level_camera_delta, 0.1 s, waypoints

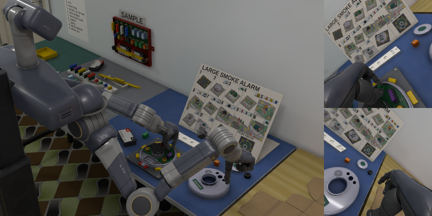R 242 958 1110, 0 100 0, 69 0 72, 48, tips 15 3 125, 15 90 126, 6 43 74, -10 40 66, -21 39 60. L 28 1026 1355, 4 100 5, -69 7 -72, 0, tips 15 -36 124, 16 -56 125, 7 -44 65, -10 -42 57, -22 -41 52. Base. Camera 1070, 0 53 85, 100 1 0

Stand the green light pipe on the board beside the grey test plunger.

R500501500500500500500t500500500i500500500m500500500r500500500l500500500 L500500500500500499502t501502500i500497500m500500500r500500500l500501501 B500500500
